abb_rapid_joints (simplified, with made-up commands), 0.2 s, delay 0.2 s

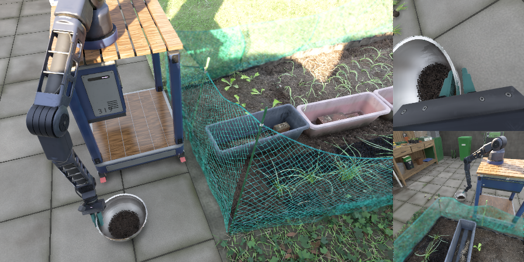R joints 27 116 -4 75 -27 -48 14, 631 -286 97, 60 5 -80, -17 -97 -18, 18. Camera 1396 -17 1478, -65 22 -73, 31 95 1
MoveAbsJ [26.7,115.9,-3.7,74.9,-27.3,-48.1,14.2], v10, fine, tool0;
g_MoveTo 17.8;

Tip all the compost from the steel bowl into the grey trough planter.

MoveAbsJ [20.3,109.3,-4.9,86.2,-12.2,-51.7,3.0], v300, fine, tool0;
g_MoveTo 0.0;
